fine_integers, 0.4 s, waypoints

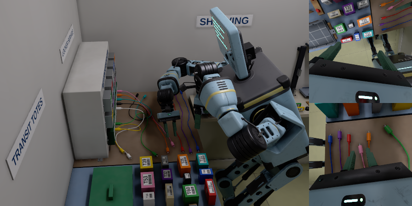R 443 -37 57, -10 57 -82, 99 17 0, 32. L 356 214 334, 0 0 -100, -48 -88 0, 110. Base. Camera 626 1227 1056, -6 -84 -53, -100 8 -1
44315,-3708,5693,-16856,-20070,-5374,3170,35615,21421,33424,30395,-7737,0,11000,0,0,0

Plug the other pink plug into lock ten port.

43743,-2253,1401,-16970,-19931,-5469,3170,35627,21414,33419,30409,-7709,7,11000,17,-4,6
